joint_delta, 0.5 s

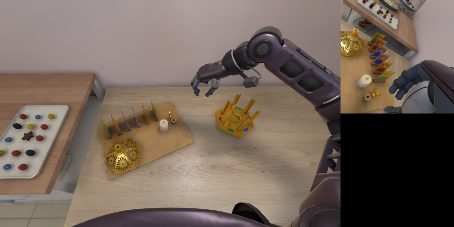R joints 68 54 -57 114 96 -71 -17, 444 -108 250, -1 4 -100, 30 95 3, 18, tips 12 24 104, 20 55 105, 5 55 105, -9 34 56, -18 33 50. Torso joints 648. Base. Head 0 56. Camera 122 -3 607, 56 0 -83, 0 -100 0

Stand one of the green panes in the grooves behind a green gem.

R543300373295550520267501t500500500m500500500l501500499 B500500500
